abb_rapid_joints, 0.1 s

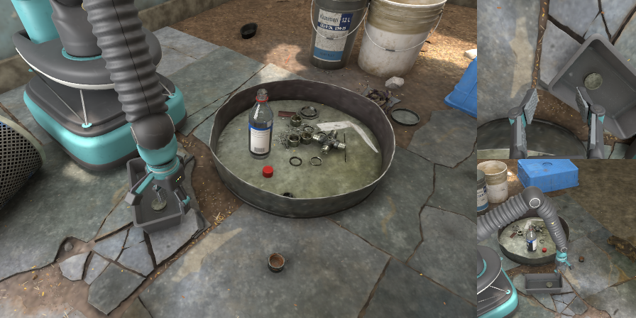R joints 17 55 106 2 19 60, 565 -146 131, 0 -1 -100, -98 -18 0, 59. Torso joints 39. Camera 978 -362 725, -47 52 -72, 76 65 -2
MoveAbsJ [16.7,55.3,105.8,2.4,19.0,60.4], vmax, fine, tool0;
g_MoveTo 59.4;
Set_torso [38.7];

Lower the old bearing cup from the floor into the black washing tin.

MoveAbsJ [14.2,58.8,96.6,0.2,24.4,57.1], vmax, fine, tool0;
